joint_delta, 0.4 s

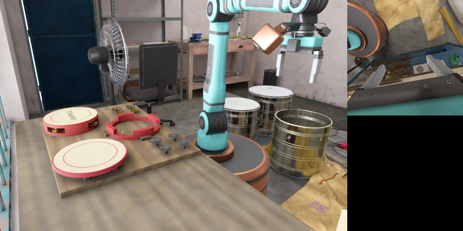R joints -77 -3 97 0 86 77, 188 550 256, 0 0 -100, 0 100 0, 110. Camera 931 1053 424, -47 -81 -35, -87 50 0

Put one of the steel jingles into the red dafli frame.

R510497506500498485454
